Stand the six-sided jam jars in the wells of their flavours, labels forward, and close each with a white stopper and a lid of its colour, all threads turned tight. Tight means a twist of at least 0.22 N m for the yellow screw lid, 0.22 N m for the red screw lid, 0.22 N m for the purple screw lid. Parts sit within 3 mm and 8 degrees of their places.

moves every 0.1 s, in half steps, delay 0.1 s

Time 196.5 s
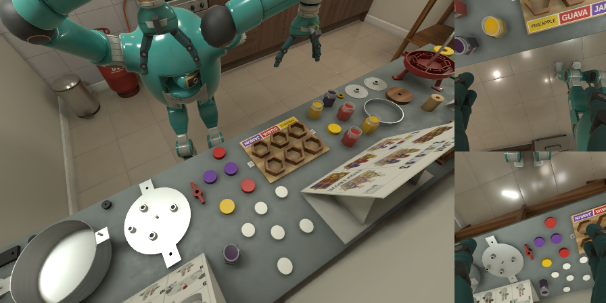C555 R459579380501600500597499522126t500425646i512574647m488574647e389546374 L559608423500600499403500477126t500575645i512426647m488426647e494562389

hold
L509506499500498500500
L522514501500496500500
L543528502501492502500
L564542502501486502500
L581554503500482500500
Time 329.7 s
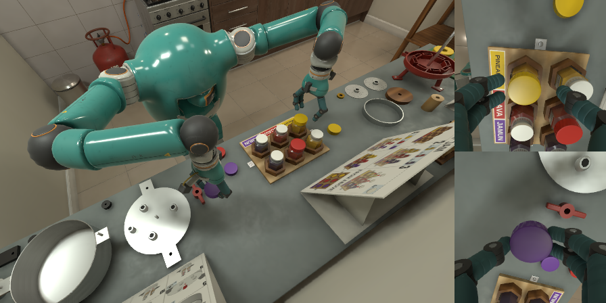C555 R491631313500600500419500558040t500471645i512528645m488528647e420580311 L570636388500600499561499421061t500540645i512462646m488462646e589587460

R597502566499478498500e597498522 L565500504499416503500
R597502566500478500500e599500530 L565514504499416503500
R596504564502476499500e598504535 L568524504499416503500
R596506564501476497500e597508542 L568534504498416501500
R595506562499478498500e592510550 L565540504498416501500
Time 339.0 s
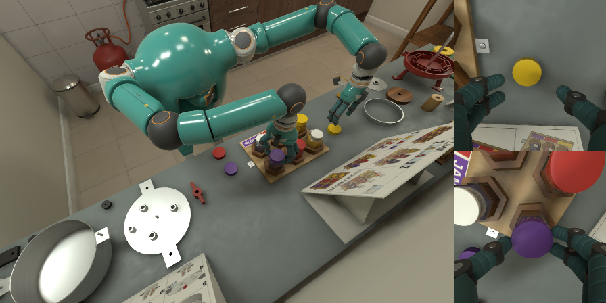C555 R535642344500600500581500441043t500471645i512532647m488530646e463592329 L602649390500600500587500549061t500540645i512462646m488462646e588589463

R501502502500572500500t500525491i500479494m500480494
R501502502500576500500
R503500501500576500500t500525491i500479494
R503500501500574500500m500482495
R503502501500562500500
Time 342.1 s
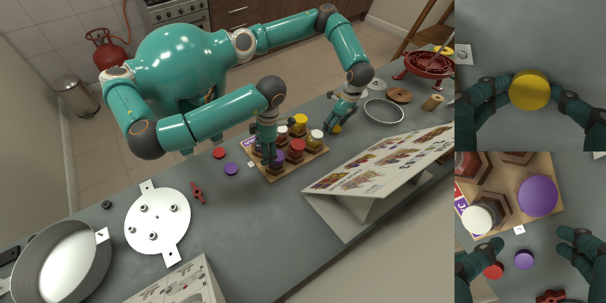C555 R515638344501600500545499411062t500460645i512539646m488539646e447591317 L600663390500600500587500550041t500529645i512472646m488470646e589592463

R411536499501416502500e428528464 L490470492500470500500t500475492i500519495m500520495
R422536497501426502500 L483462487498450501500t500476492
R441528498501446502500 L476458484499430503500
R462518499501466502500 L473454481499416503500
R484508500501482502500 L471454478498412504500
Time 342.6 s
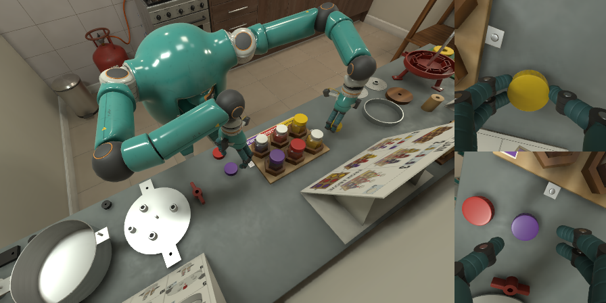C555 R498645344500600500586499450062t500460645i512539646m488539646e431598310 L596654387500600500557500582040t500528645i512472646m488470646e590592460

R496502500 L470456476498410504500
L471456478498408504500
L471454478498408504500e502494476
L471456478498408504500e502492471
L471460478499408503500e502496468
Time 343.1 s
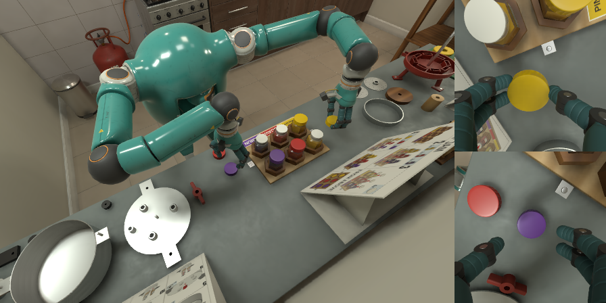C555 R496646344500600500589500454062t500460645i512539646m488539646e431598310 L588642381500600500476500597040t500528645i512472646m488470646e590591454

L470468476499408503500
L470476476498408504500
L471486478498410504500
L471494478498410504500
L471500478498408504500
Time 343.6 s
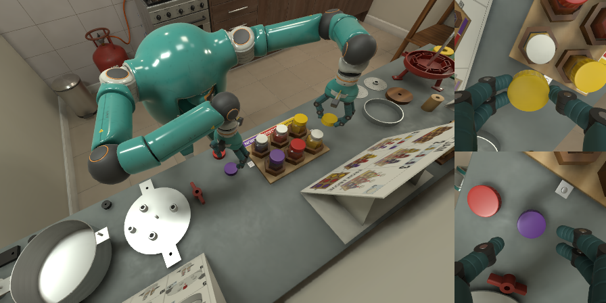C555 R496646344500600500589500454062t500460645i512539646m488539646e431598310 L581635374500600500411500545040t500528645i512472646m488470646e591592446

L471504478498410504500
L473508479499418503500e499502475
L477514481499428503500e498500478
L485514486499448503500
L491514493498470501500
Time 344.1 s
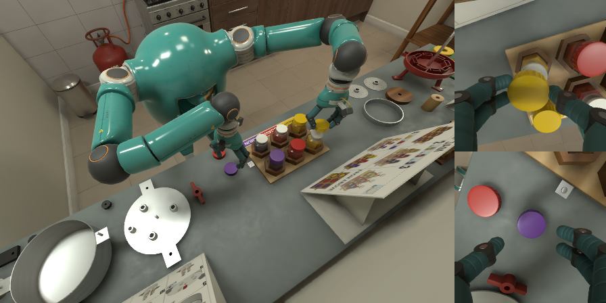C555 R496646344500600500589500454062t500460645i512539646m488539646e431598310 L574637369500600500404500472040t500528645i512472646m488470646e591593439

L496508498498486501500
hold
hold
hold
L503504498
L505506497
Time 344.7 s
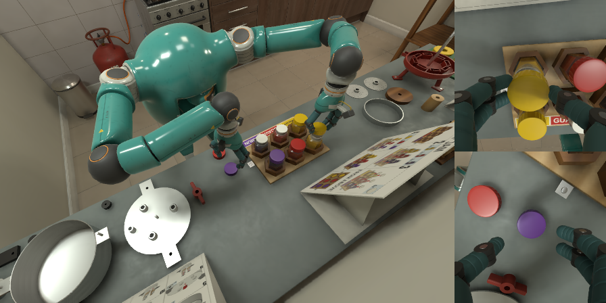C555 R496646344500600500589500454062t500460645i512539646m488539646e431598310 L573639368500600500407500463040t500528645i512472646m488470646e591593439

L503508498
L502510499
L500512500
L500510500
L500510500
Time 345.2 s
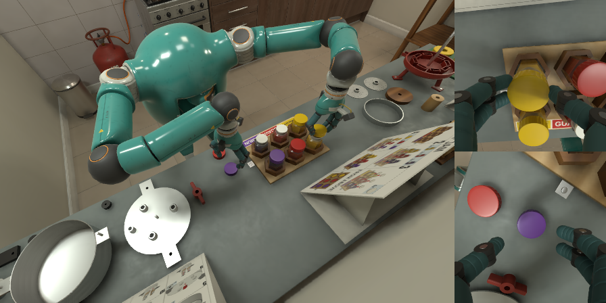C555 R496646344500600500589500454062t500460645i512539646m488539646e431598310 L573641368500600500407499463040t500528645i512472646m488470646e591594439

L500510500
L500510500
L500512500
L500512500
L500510500i500520494
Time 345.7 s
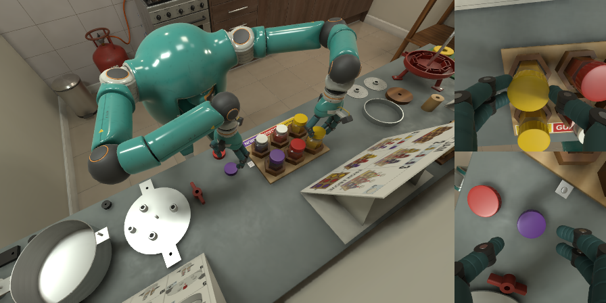C555 R496646344500600500589500454062t500460645i512539646m488539646e431598310 L574644368500600499407499463040t500528645i512472646m488470646e591595440

L500506500502500499500
hold
hold
hold
L500502500500520500500
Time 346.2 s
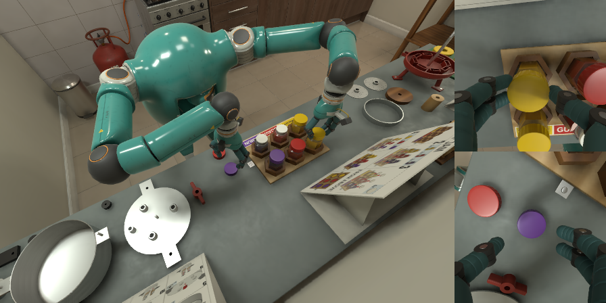C555 R496646344500600500589500454062t500460645i512539646m488539646e431598310 L574645368500600500407500463040t500528645i512472646m488470646e591595439

L500502500500556500500
L500504500501580497500
L500504500501590497500
L500502500501592497500
L501502502502590496500
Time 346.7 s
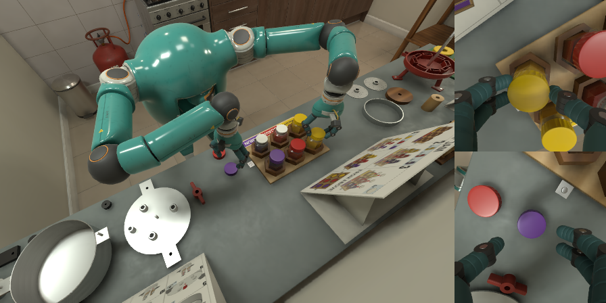C555 R496646344500600500589500454062t500460645i512539646m488539646e431598310 L573645368500600500403500524040t500528645i512472646m488470646e591597439

L503504501502590496500
L502502499501590497500
L502502499501590497500
L502504499501590497500
L502502499501590497500
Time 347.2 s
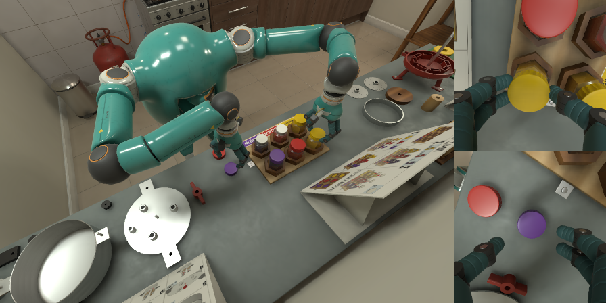C555 R496646344500600500589500454062t500460645i512539646m488539646e431598310 L573645368500600500454500589040t500528645i512472646m488470646e591598439

L502502499501590497500
L501502497501590497500
L501504497501590497500
L501504497501590497500
L499502498501590497500
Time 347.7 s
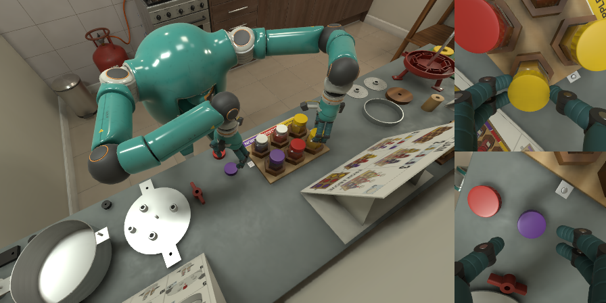C555 R496646344500600500589500454062t500460645i512539646m488539646e431598310 L573645368500600500543500590040t500528645i512472646m488470646e591600439

L499502498501590497500
L499504498501590497500
L499504498501590497500
L499504498501592497500
L499502498501592497500
